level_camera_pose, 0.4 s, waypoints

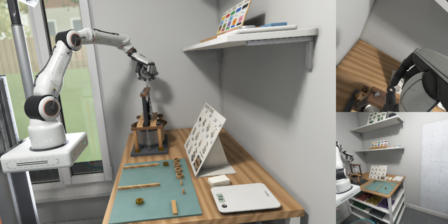R -146 150 1661, -2 100 0, 100 2 -9, 6, tips 25 48 155, 25 85 156, 9 64 92, -15 59 82, -31 59 74. Base. Camera 554, -2 21 98, 100 8 0
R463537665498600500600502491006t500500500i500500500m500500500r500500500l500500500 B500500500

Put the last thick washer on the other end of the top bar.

R461540670500600500600500501000t500503498i501497499l501500500
